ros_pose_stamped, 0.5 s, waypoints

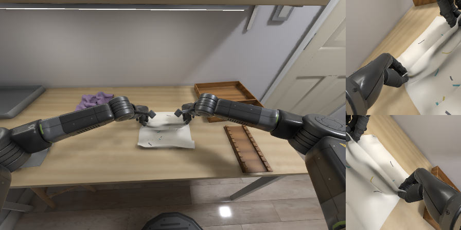R 587 -101 16, 2 1 -100, 96 28 2, 0, tips 14 34 125, 21 48 125, 4 49 126, -12 47 121, -28 49 109. L 583 114 16, 2 -1 -100, -97 24 -2, 0, tips 15 -36 125, 21 -51 126, 3 -50 126, -12 -47 122, -28 -49 110. Base. Head -3 36. Camera 167 -4 498, 69 -4 -72, -5 -100 1
right_pose: {position: {x: 0.5874, y: -0.1006, z: 0.0164}, orientation: {x: 0.601, y: 0.799, z: 0.009, w: 0.005}}
right_gripper: {position: 0.0002}
right_thumb: {thumb_x: 0.0141, thumb_y: 0.0336, thumb_z: 0.1252}
right_index: {index_x: 0.0207, index_y: 0.0481, index_z: 0.1249}
right_middle: {middle_x: 0.0037, middle_y: 0.0494, middle_z: 0.1259}
right_ring: {ring_x: -0.0120, ring_y: 0.0473, ring_z: 0.1212}
right_little: {little_x: -0.0278, little_y: 0.0492, little_z: 0.1093}
left_pose: {position: {x: 0.5829, y: 0.1138, z: 0.0157}, orientation: {x: -0.616, y: 0.788, z: -0.008, w: 0.004}}
left_gripper: {position: 0.0002}
left_thumb: {thumb_x: 0.0145, thumb_y: -0.0357, thumb_z: 0.1247}
left_index: {index_x: 0.0206, index_y: -0.0513, index_z: 0.1259}
left_middle: {middle_x: 0.0034, middle_y: -0.0504, middle_z: 0.1255}
left_ring: {ring_x: -0.0124, ring_y: -0.0468, ring_z: 0.1218}
left_little: {little_x: -0.0277, little_y: -0.0489, little_z: 0.1095}
base: {forward: 0.0000, left: 0.0000, turn_left: 0.000}
head: {pan: -0.053, tilt: 0.629}

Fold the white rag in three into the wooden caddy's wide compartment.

right_pose: {position: {x: 0.5875, y: -0.1024, z: 0.0391}, orientation: {x: 0.601, y: 0.799, z: 0.013, w: 0.014}}
right_gripper: {position: 0.0000}
right_thumb: {thumb_x: 0.0163, thumb_y: 0.0481, thumb_z: 0.1207}
right_index: {index_x: 0.0199, index_y: 0.0408, index_z: 0.1221}
right_middle: {middle_x: 0.0041, middle_y: 0.0451, middle_z: 0.1240}
right_ring: {ring_x: -0.0120, ring_y: 0.0477, ring_z: 0.1212}
right_little: {little_x: -0.0278, little_y: 0.0494, little_z: 0.1093}
left_pose: {position: {x: 0.5834, y: 0.1135, z: 0.0384}, orientation: {x: -0.615, y: 0.788, z: -0.011, w: 0.015}}
left_gripper: {position: 0.0000}
left_thumb: {thumb_x: 0.0157, thumb_y: -0.0476, thumb_z: 0.1210}
left_index: {index_x: 0.0203, index_y: -0.0441, index_z: 0.1232}
left_middle: {middle_x: 0.0038, middle_y: -0.0475, middle_z: 0.1243}
left_ring: {ring_x: -0.0124, ring_y: -0.0475, ring_z: 0.1218}
left_little: {little_x: -0.0276, little_y: -0.0489, little_z: 0.1095}
base: {forward: 0.0001, left: -0.0002, turn_left: 0.000}
head: {pan: -0.053, tilt: 0.631}
